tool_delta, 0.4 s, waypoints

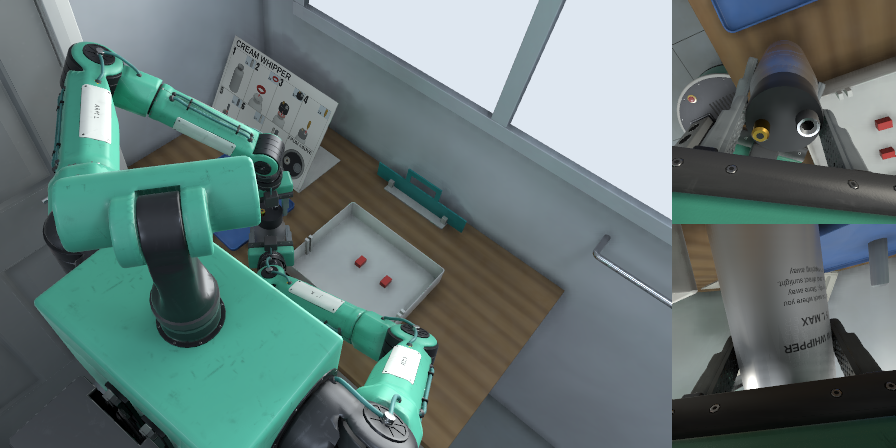R -87 1163 822, -10 31 95, -99 0 -11, 79. L -87 1075 816, 0 100 0, 96 0 29, 67. Base. Camera 1270, 6 80 59, 100 -7 0

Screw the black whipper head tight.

R500500500500500500489 L501500500501501608490 B500500500
